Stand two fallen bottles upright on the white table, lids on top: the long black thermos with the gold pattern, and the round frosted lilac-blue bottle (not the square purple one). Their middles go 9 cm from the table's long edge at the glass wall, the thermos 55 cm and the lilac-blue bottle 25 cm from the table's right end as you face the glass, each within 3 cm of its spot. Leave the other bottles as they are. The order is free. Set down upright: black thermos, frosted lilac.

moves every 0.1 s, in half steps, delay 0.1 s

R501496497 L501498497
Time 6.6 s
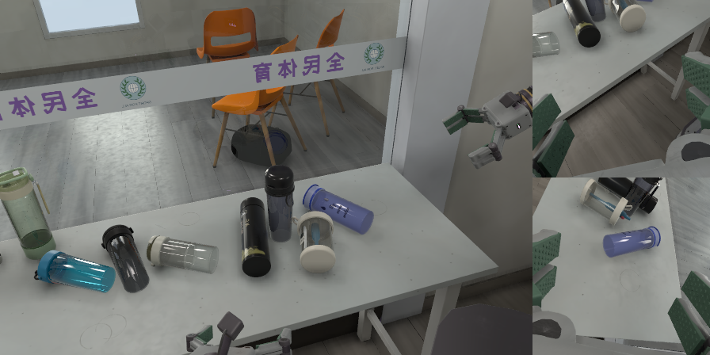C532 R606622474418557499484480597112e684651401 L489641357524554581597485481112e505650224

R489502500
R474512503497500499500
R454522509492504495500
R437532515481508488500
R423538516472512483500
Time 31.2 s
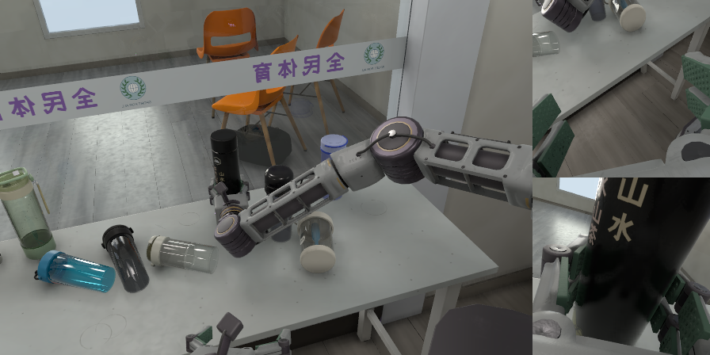C532 R468661497484508598599501516064e565605439 L489641357524554581597485481112e505650223

R504496499
R504498499
R502506499
R503514497501500497500
R503516497
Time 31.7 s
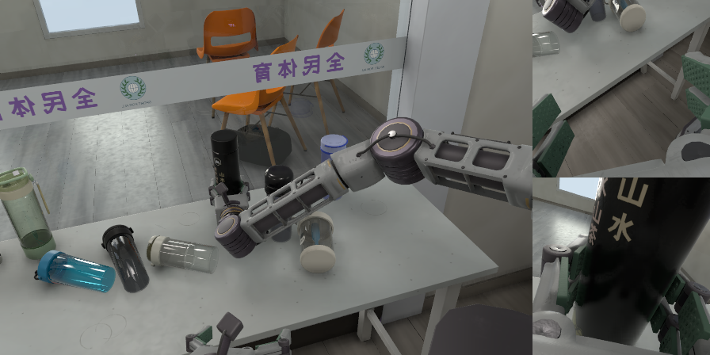C532 R468662497484508598599501516064e565606439 L489641357524554581597485481112e505650223

R504514499e484508485
R502510499e481506484
R501506497e484502485
Re490504491
hold
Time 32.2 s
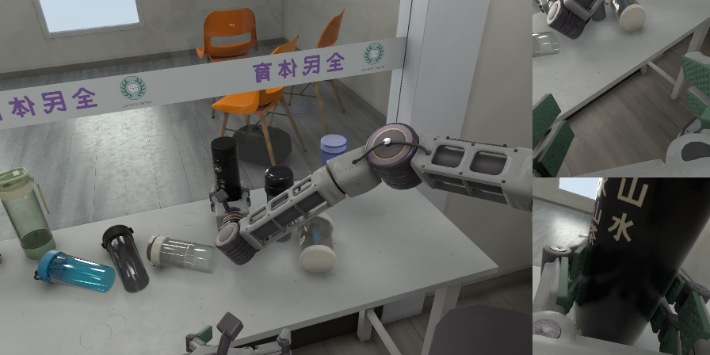C532 R468666497485508598599500516064e562606436 L489641357524554581597485481112e505650223

hold
hold
R503502497500500500539
hold
hold
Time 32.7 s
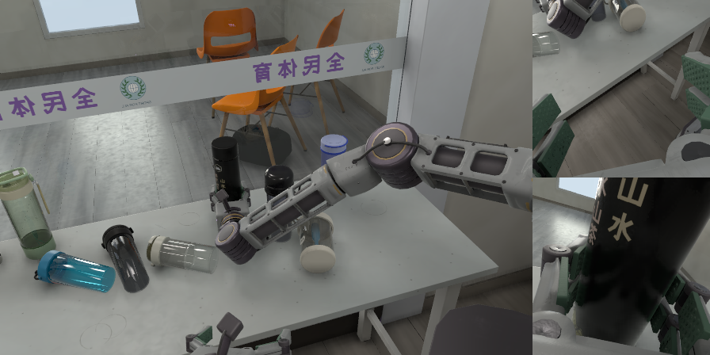C532 R468667496485508598599500515068e562606436 L489641357524554581597485481112e505650224

hold
hold
hold
R504492492
R505488475
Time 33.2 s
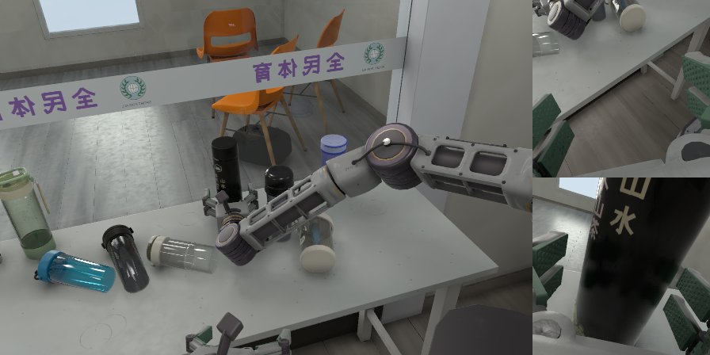C532 R468667496485508598599500515104e562606436 L489641357524554581597485481112e505650223

R509480454
R511472436
R508462423
R503454411
R499452411
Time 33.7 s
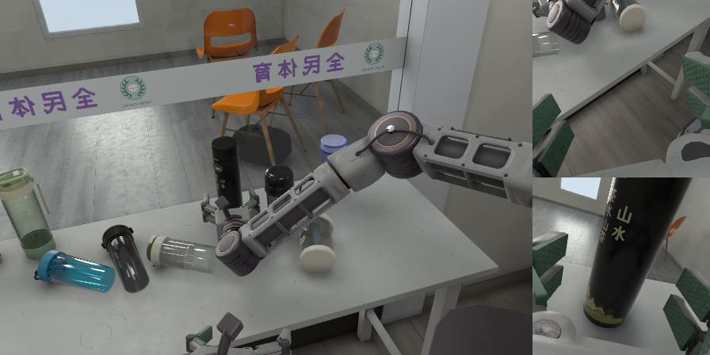C532 R470659478484508598599500516104e563600438 L489641357524554581597485481112e505650223

R493456417e471468474
R490462433e465464468
R490470450
R494480468
hold
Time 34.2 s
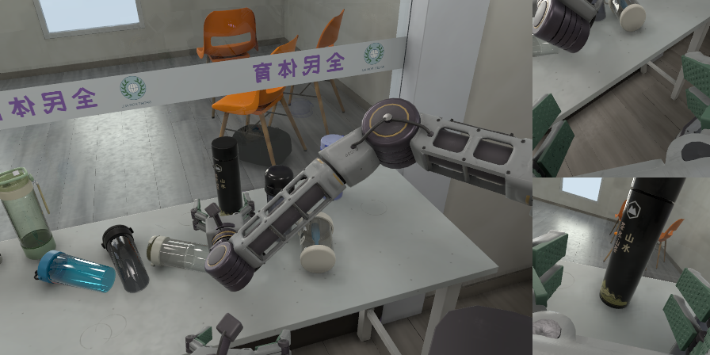C532 R467651461484508598599500516104e558593433 L489641357524554581597485481112e505650224

R502496499
hold
hold
hold
hold
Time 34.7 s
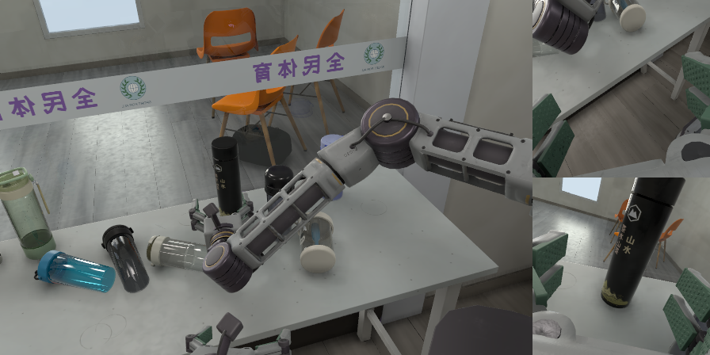C532 R467650461485508598599500516104e558593433 L489641357524554581597485481112e505650224

hold
hold
hold
hold
hold
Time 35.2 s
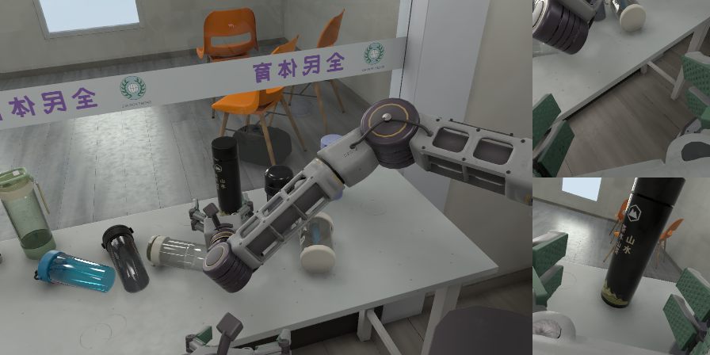C532 R467650461485508598599500516104e558593433 L489641357524554581597485481112e505650224

done
